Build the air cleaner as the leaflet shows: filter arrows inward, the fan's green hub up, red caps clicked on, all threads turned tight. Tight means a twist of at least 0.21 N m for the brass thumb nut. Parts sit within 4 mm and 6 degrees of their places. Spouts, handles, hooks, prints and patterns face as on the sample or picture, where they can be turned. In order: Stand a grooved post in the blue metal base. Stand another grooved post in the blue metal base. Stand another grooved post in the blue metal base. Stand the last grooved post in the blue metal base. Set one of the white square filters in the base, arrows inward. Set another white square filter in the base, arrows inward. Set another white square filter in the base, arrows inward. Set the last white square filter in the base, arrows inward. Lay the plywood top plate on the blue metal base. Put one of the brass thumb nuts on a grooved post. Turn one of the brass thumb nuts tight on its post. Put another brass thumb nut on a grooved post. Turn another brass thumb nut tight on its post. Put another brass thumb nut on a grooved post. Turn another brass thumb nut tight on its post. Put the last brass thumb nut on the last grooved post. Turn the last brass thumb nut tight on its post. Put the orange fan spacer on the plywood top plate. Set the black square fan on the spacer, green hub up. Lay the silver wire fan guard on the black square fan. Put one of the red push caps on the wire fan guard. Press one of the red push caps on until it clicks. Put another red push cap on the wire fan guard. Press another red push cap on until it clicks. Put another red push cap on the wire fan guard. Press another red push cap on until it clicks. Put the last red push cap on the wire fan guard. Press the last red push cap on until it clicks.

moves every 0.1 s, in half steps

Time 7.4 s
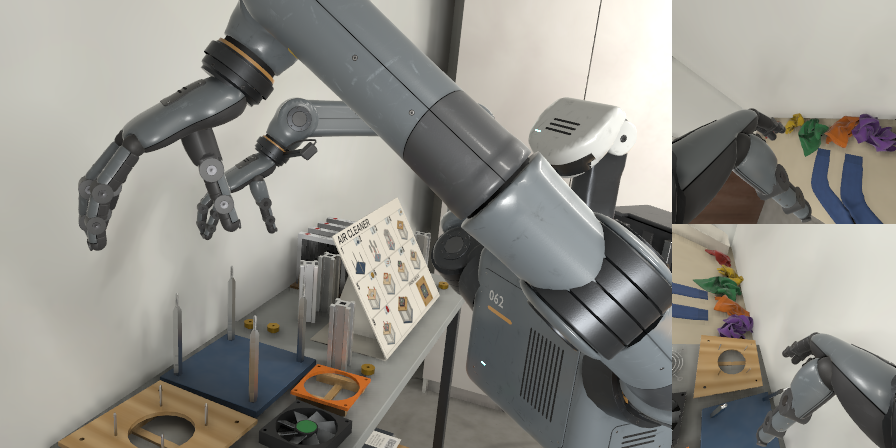C517 R460590516501600500407501463096t517487622i529606623m506607625r482607621e564545557 L463546384500600500593499538096t517513622i529394623m506393625r482393621e553546362

B509501571
B508501567
L499500502 B507501563
B507501559
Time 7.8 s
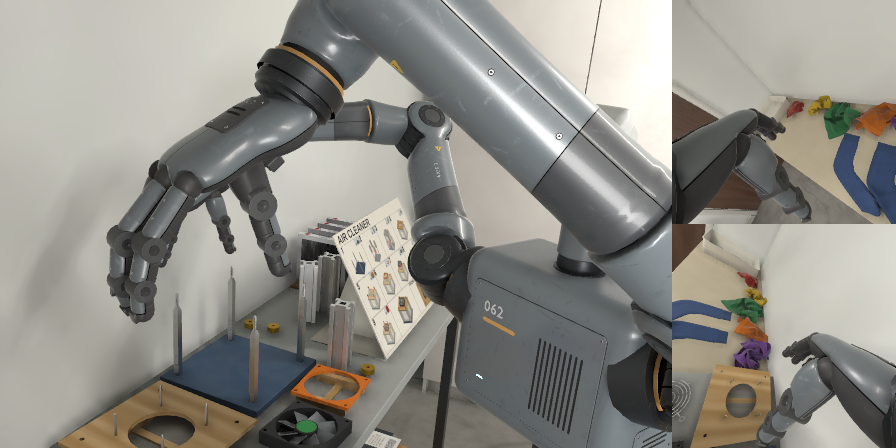C517 R449590487501600500415501447096t517487622i529606623m506607625r482607621e542545546 L476546358500600501584499554096t517513622i529394623m506393625r482393621e571546352

B507501553
B506501547
R501500503 B505501540
B504501534
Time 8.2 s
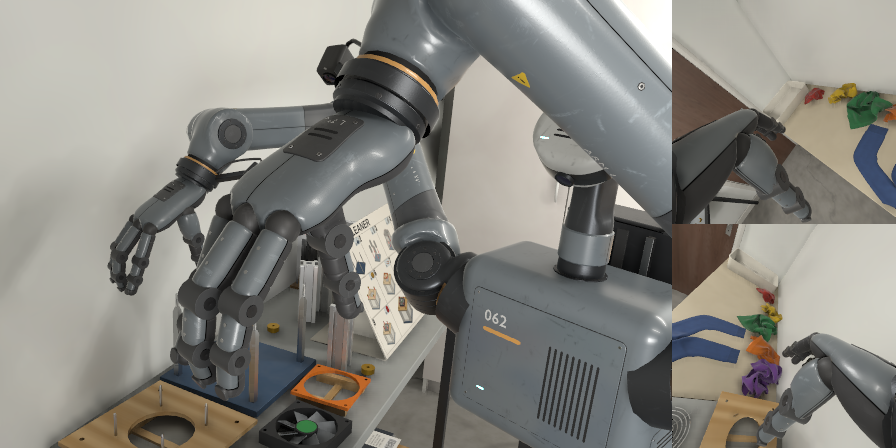C517 R444590460501600500426501433096t517487622i529606623m506607625r482607621e527545535 L492546337500600501573499568096t517513622i529394623m506393625r482393621e585546348

L499498504500502500500 B503501528
B502501522
B501501515
R500500503 L499500502 B501501507
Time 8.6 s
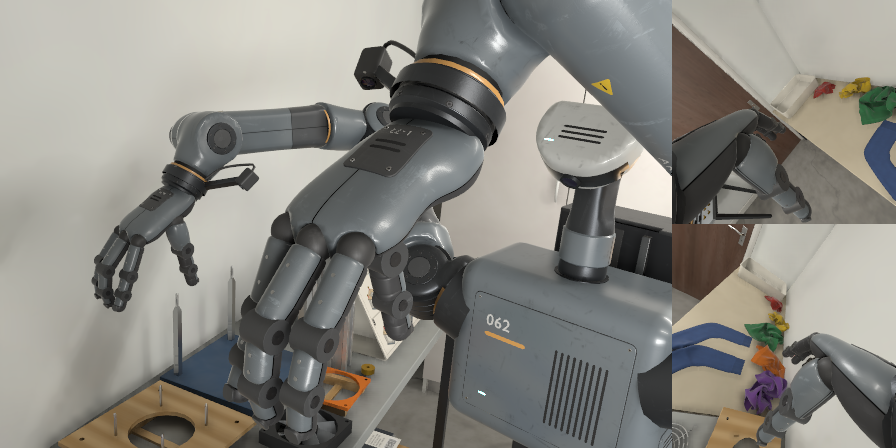C517 R443590449501600500431501428096t517487622i529606623m506607625r482607621e521545529 L500546330500600501569499572096t517513622i529394623m506393625r482393621e591546347

B497501504
B489501509
B477500520
L510494507 B466500534
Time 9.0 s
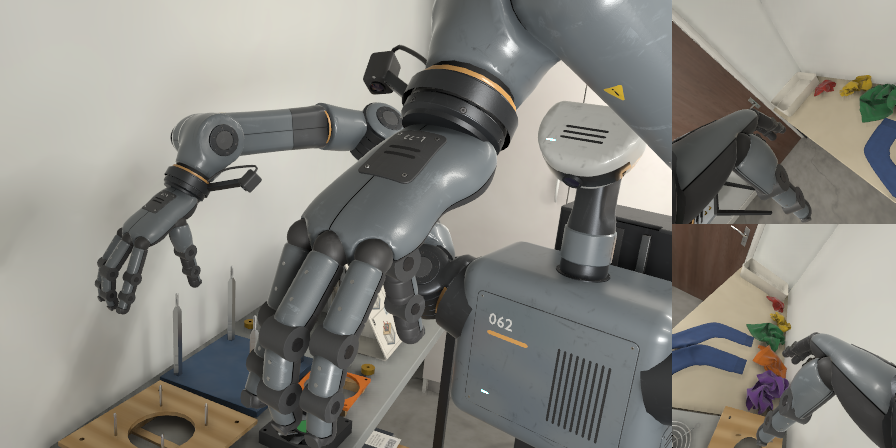C517 R445590450501600500432501427096t517487622i529606623m506607625r482607621e523545532 L503547332501600501568499573096t517513622i529394623m506393625r482393621e596546351

R510492504 B456499545
R510492501 B449498552
R506498500 L507498502 B442497558
B437496561
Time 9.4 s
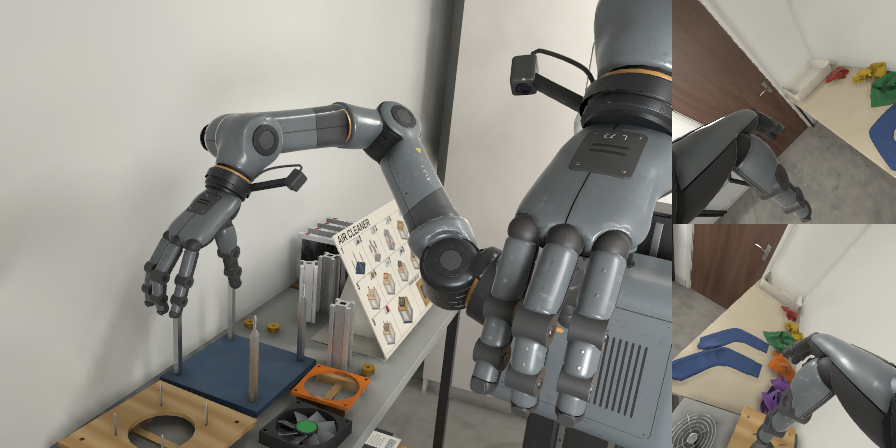C517 R463589447501600500442501419096t517487622i529606623m506607625r482607621e528545538 L536546338500600501558499582096t517513622i529394623m506393625r482393621e624546368

B434495561
B434495561
B436495557
B439495553
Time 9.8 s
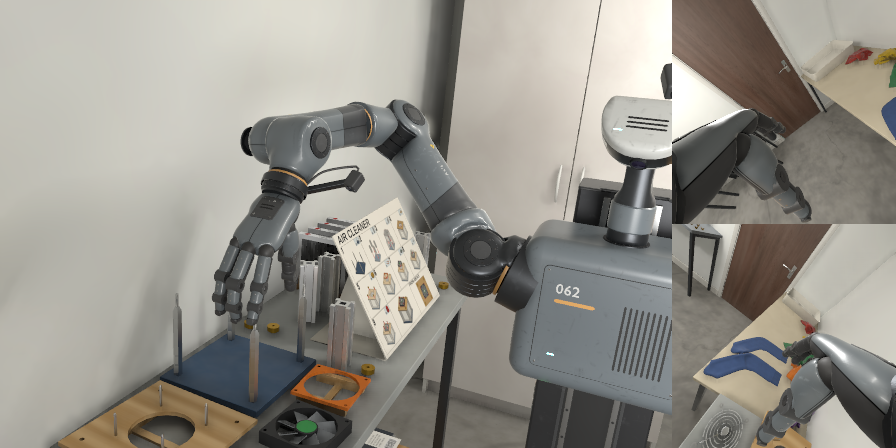C517 R485589446501600500457500410096t517487622i529606623m506607625r482607621e532545547 L577546352500600501543500591096t517513622i529394623m506393625r482393621e658546396

B444496547
B452496539
L495502498 B461497530
B470498521
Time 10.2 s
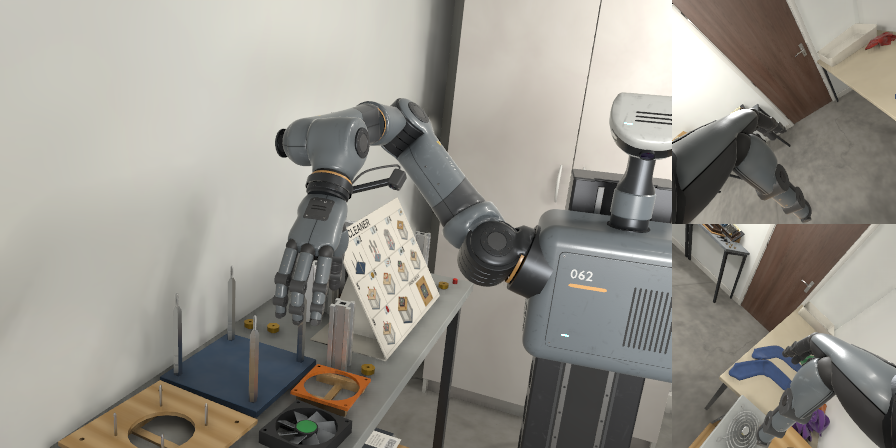C517 R501589448500600500470500405096t517487622i529606623m506607625r482607621e535545554 L605546367499600500530500595096t517513622i529394623m506393625r482393621e679546422

R496502495 L493504494 B481498511
R495502498
B500498496
R495504493 B501498489
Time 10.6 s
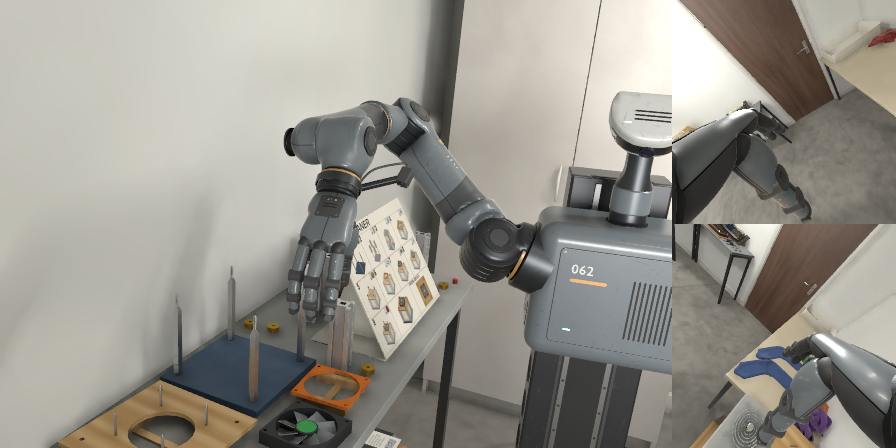C517 R503589451501600500471500404096t517487622i529606623m506607625r482607621e536545557 L608546371500600500529500596096t517513622i529394623m506393625r482393621e681546427

B501498482
B502498474
R501498508 L499496507 B502498466
B502498459
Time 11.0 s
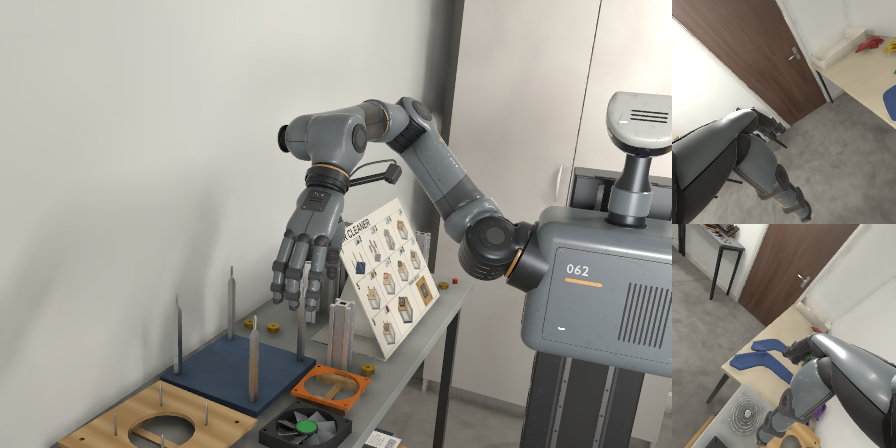C517 R498589461501600500464501407096t517487622i529606623m506607625r482607621e539545564 L596546373500600501536500593096t517513622i529394623m506393625r482393621e673546423

B502498452
R497500499 L497500499 B503498445
L498500501 B503498440
B503498435
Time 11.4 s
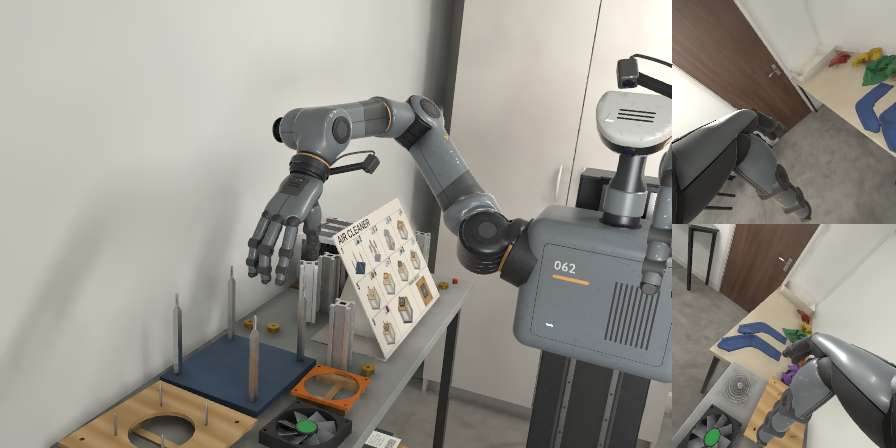C517 R488590483501600500449501414096t517487622i529606623m506607625r482607621e546545578 L570546380500600501551499586096t517513622i529394623m506393625r482393621e655546417

B503498431
R500500503 B504498426
B504498423
L499500501 B503498421
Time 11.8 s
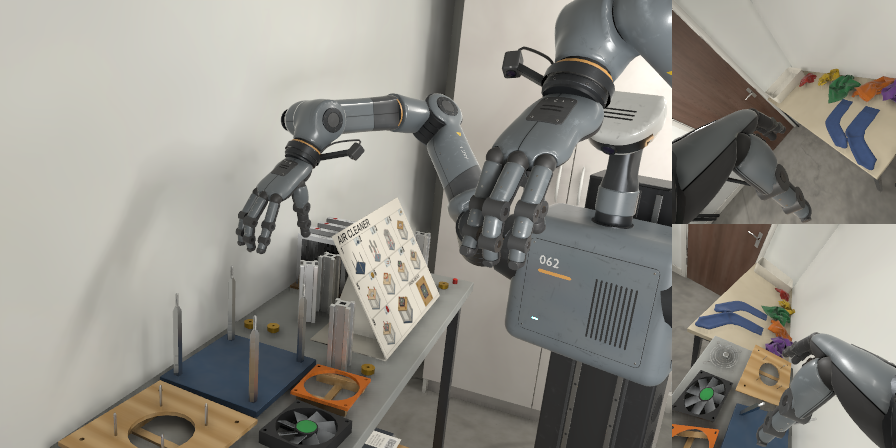C517 R482590515501600500431501428096t517487622i529606623m506607625r482607621e560545595 L539546396500600501569499573096t517513622i529394623m506393625r482393621e630546413

R501500501 B503498420
B504498418
B504498417
B504498419
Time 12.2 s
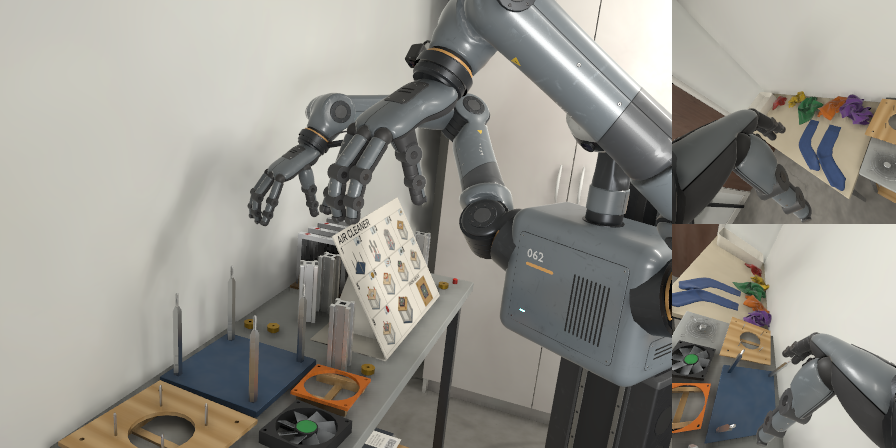C517 R484590551501600500415501447096t517487622i529606623m506607625r482607621e579545609 L509546422500600501585499553096t517513622i529394623m506393625r482393621e602546416

B504497421
B503497423
B503497426
B503497429
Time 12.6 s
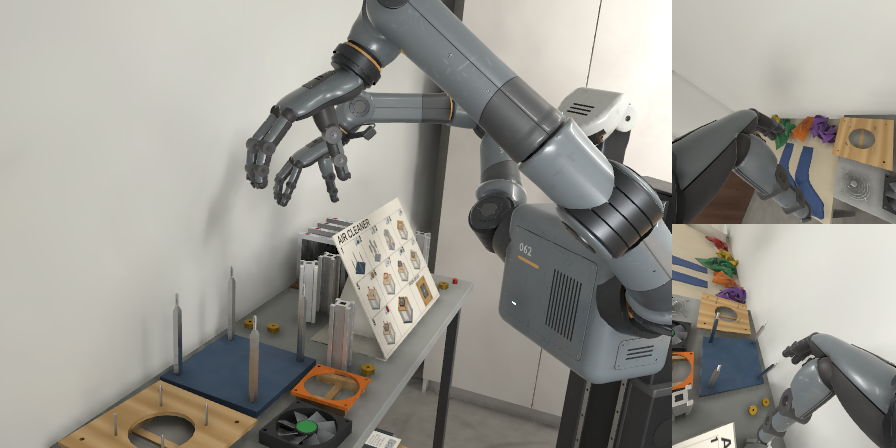C517 R492590580501600500406501466096t517487622i529606623m506607625r482607621e600545618 L490547449501600501594499534096t517513622i529394623m506393625r482393621e577546425

B503497433
B502497439
R500498498 B502497445
B502497451
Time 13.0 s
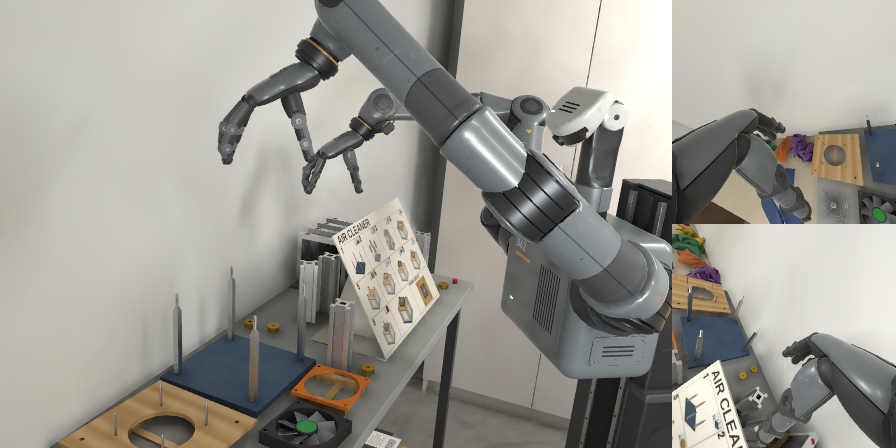C517 R506590606501600499401501485096t517487622i529606623m506607625r482607621e618545621 L478546478501600500599499515096t517513622i529394623m506393625r482393621e558546436

R500498498 L502500496 B502497457
R498500498 B501497465
B500497472
B499497479
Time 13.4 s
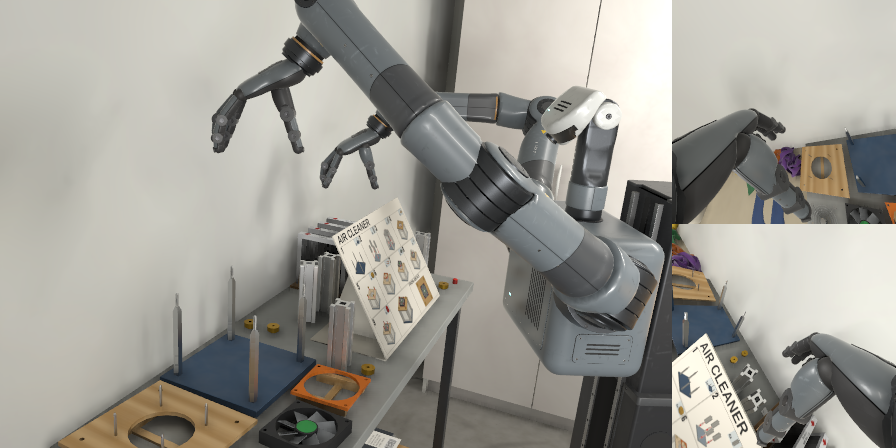C517 R516590621501600499400501498096t517487622i529606623m506607625r482607621e628545622 L472546497501600500600499502096t517513622i529394623m506393625r482393621e548546444

L502498496 B498497486
R500498496 L502498496
hold
R500500498
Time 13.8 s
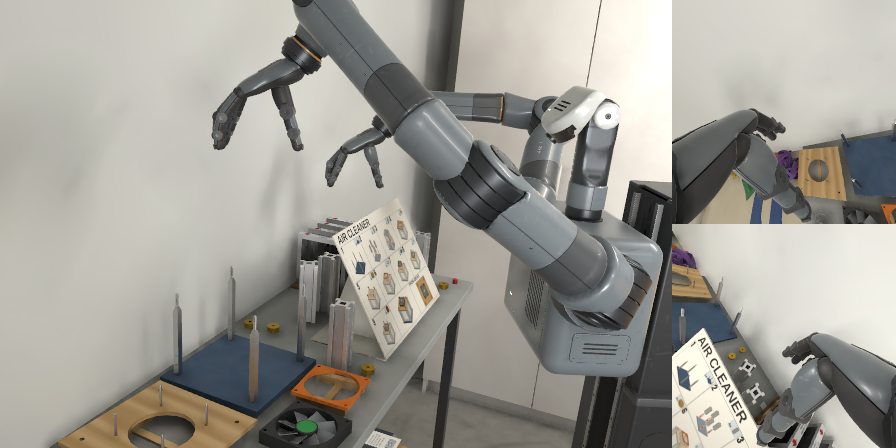C517 R519589623501600499400501501096t517487622i529606623m506607625r482607621e630545622 L472546500500600500600500500096t517513622i529394623m506393625r482393621e547546445

hold
hold
hold
hold
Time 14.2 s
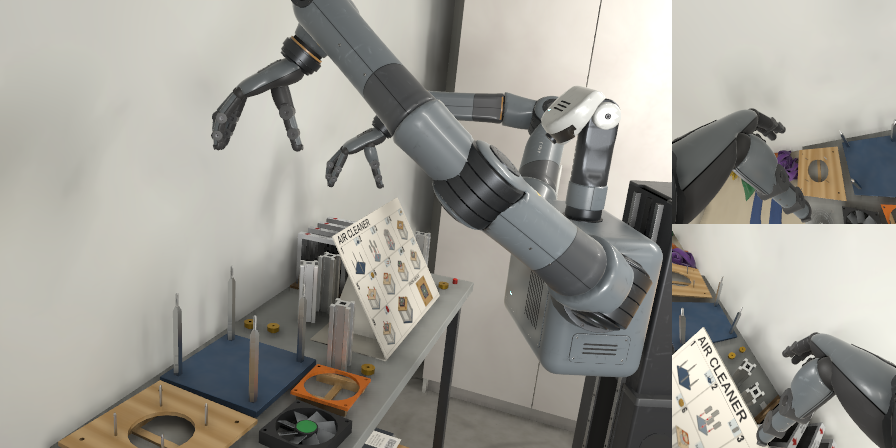C517 R519590624501600499400501501096t517487622i529606623m506607625r482607621e631545622 L472546501501600500600499500096t517513622i529394623m506393625r482393621e547546446

hold
hold
B500500500
L500500502
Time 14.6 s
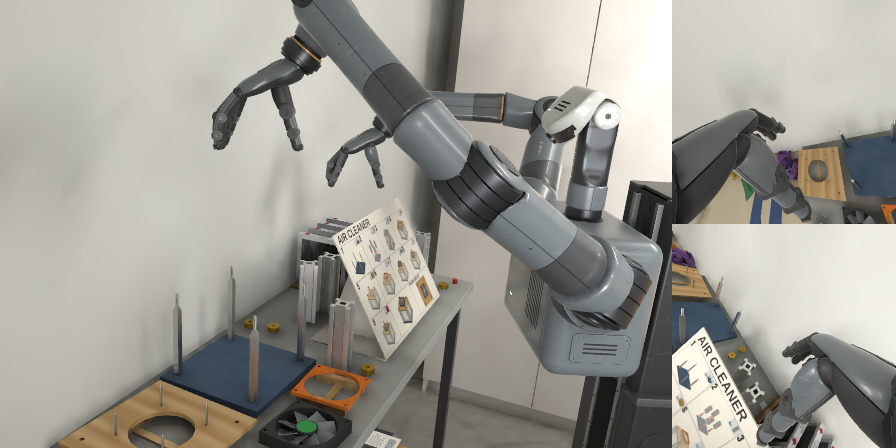C517 R519590624501600499400501501096t517487622i529606623m506607625r482607621e631545622 L472546501500600500600500499096t517513622i529394623m506393625r482393621e547546446

L500500504504498500500
L501498508508496501500
L501498514510496501500
L502498520514494501500e504496500
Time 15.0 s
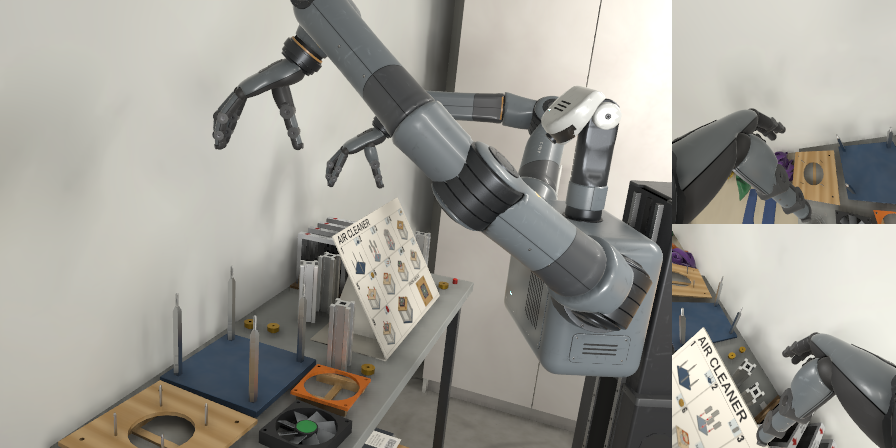C517 R519589623501600499400501501096t517487622i529606623m506607625r482607621e631545622 L472546503500600507600500502096t517513622i529394623m506393625r482393621e547547446

L502496526518492501500e506494498
L502494530522490500500e504496496
L503494534526488500500e502498496
L505494538532488497500e504498494
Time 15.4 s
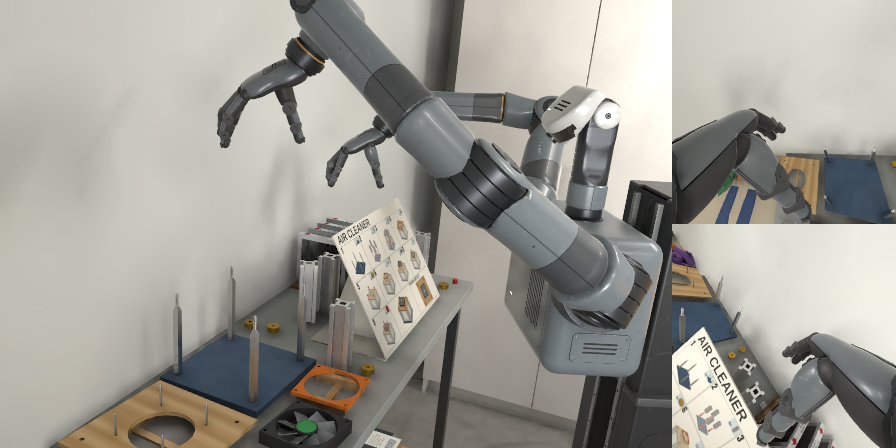C517 R519590624501600499400501501096t517487622i529606623m506607625r482607621e631545622 L473545511499597524599499510096t517513622i529394623m506393625r482393621e547546445

L507492542536486495500e504498496
L508490544538484495500e504498496
L508488548542482493500e505498494
L510486549547480488500e505496492
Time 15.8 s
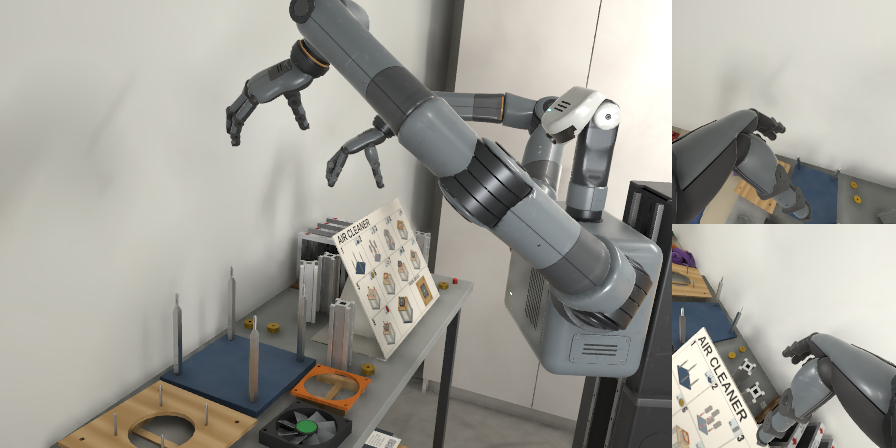C517 R519590623501600499400501501096t517487622i529606623m506607625r482607621e631545622 L474542522499585552597489521096t517513622i529394623m506393625r482393621e548545444

L510484549551476484500e504496494
L510482549552474478500e504498496
L512480547556474473500e505496494
L510476545560472469500e507496489
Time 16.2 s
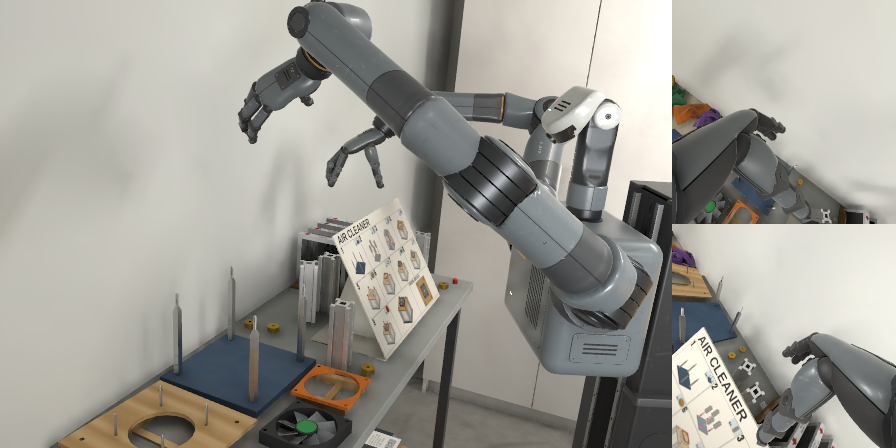C517 R519590624501600499400501501096t517487622i529606623m506607625r482607621e631545622 L476537534498558582587461529096t517513622i529394623m506393625r482393621e549544443

L509474541561470465500e507496491
L507474536563468459500e507496491
L502474530564466453500e507498489
L500474524566466447500e507496489
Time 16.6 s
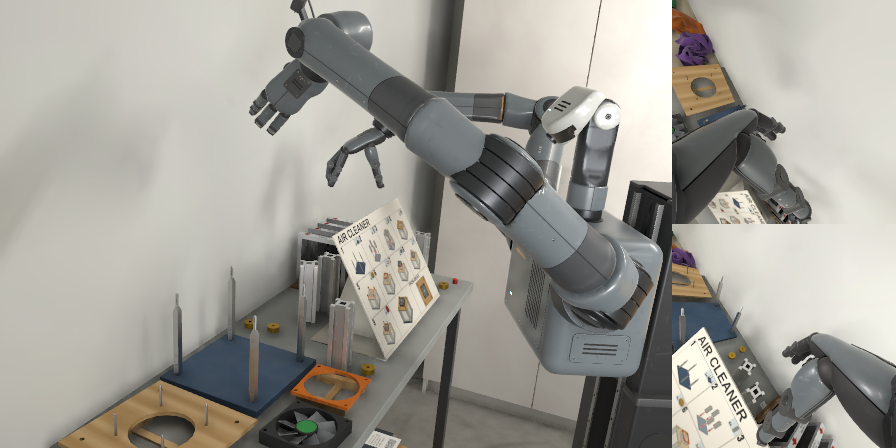C517 R519590623501600499400501501096t517487622i529606623m506607625r482607621e631545622 L477530542487516598561424520096t517513622i529394623m506393625r482393621e551543441

L493476519567464440500e507496489
L489476511569462434500e507496489
L484480503571462430500e509498489
L479484494572462426500e509498487
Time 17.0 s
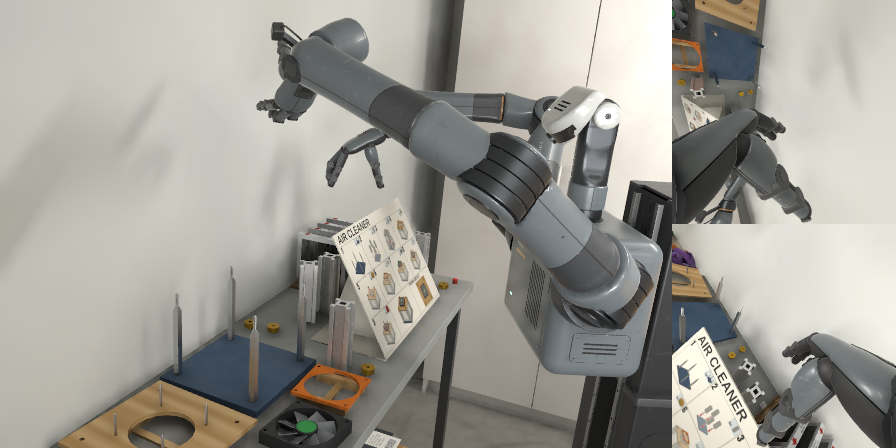C517 R519590623501600499400501501096t517487622i529606623m506607625r482607621e631545622 L473524544457479588514402483096t517513622i529394623m506393625r482393621e553542439

L475486488576462422500e509498487
L470486480580462417500e511498483
L465486469588460417500e510500479
L462484457592458422500e514502473
